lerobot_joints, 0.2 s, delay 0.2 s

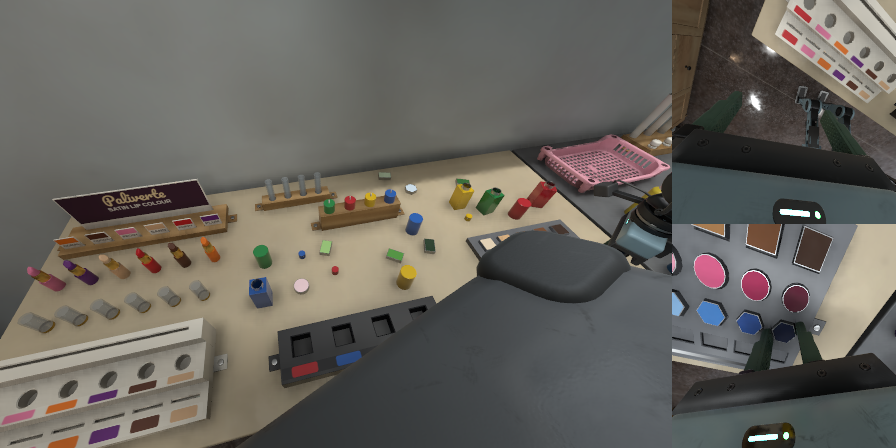R joints 120 132 -104 113 -95 76 -29, 149 -642 805, 1 0 -100, 19 -98 1, 33. L joints 26 102 19 135 -71 92 -132, 335 369 978, 0 0 -100, 0 -100 0, 110. Torso joints 360. Base. Head -32 50. Camera 196 -41 1257, 55 -34 -77, -53 -85 0
{"right_j1.pos": 120.2, "right_j2.pos": 131.8, "right_j3.pos": -103.9, "right_j4.pos": 112.9, "right_j5.pos": -95.4, "right_j6.pos": 76.4, "right_j7.pos": -29.1, "right_grip.pos": 30, "left_j1.pos": 25.9, "left_j2.pos": 101.5, "left_j3.pos": 19.4, "left_j4.pos": 134.7, "left_j5.pos": -71.5, "left_j6.pos": 92.2, "left_j7.pos": -132.5, "left_grip.pos": 100, "t1.pos": 360.0, "forward.pos": 0.0, "left.pos": 0.0, "turn_left.pos": 0.0, "pan.pos": -32.1, "tilt.pos": 50.0}

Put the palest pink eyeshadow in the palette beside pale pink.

{"right_j1.pos": 118.7, "right_j2.pos": 132.4, "right_j3.pos": -99.2, "right_j4.pos": 113.8, "right_j5.pos": -93.2, "right_j6.pos": 79.2, "right_j7.pos": -29.2, "right_grip.pos": 30, "left_j1.pos": 26.0, "left_j2.pos": 101.5, "left_j3.pos": 19.4, "left_j4.pos": 134.7, "left_j5.pos": -71.5, "left_j6.pos": 92.2, "left_j7.pos": -132.5, "left_grip.pos": 100, "t1.pos": 360.0, "forward.pos": 0.0, "left.pos": 0.0, "turn_left.pos": 0.0, "pan.pos": -32.0, "tilt.pos": 50.0}
